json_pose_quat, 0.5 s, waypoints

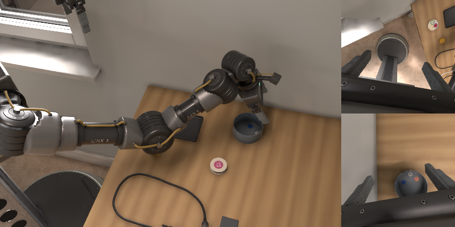R 746 -475 132, 37 -26 -89, -68 -73 -7, 110. L 387 -11 394, 0 0 -100, 0 -100 0, 110. Camera 109 -955 1075, 32 54 -78, 80 -59 -8
{"right": {"position": [0.746, -0.475, 0.132], "rotation": [0.054, 0.903, -0.362, 0.226], "gripper": 0.110}, "left": {"position": [0.387, -0.011, 0.394], "rotation": [0.001, -1.000, 0.000, 0.000], "gripper": 0.110}}

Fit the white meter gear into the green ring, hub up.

{"right": {"position": [0.718, -0.468, 0.117], "rotation": [0.056, 0.892, -0.433, 0.119]}, "left": {"position": [0.387, -0.010, 0.394]}}
